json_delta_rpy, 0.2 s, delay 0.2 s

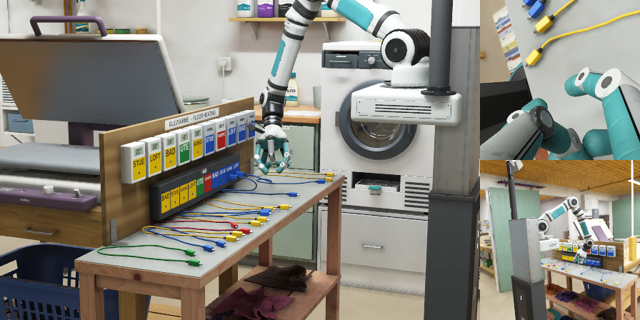R 467 -11 101, -21 54 -81, 13 -81 -57, 39, tips 0 28 101, 19 -6 146, 16 22 108, -16 22 108, -19 -6 147. Base. Camera -346 2206 562, 38 -91 -18, -92 -38 0

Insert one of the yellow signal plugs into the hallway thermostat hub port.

{"arm": {"position": {"x": -5.8, "y": 15.0, "z": -2.3}, "rotation": {"roll": 0.1, "pitch": -1.0, "yaw": 7.7}, "grip": 0.24}}
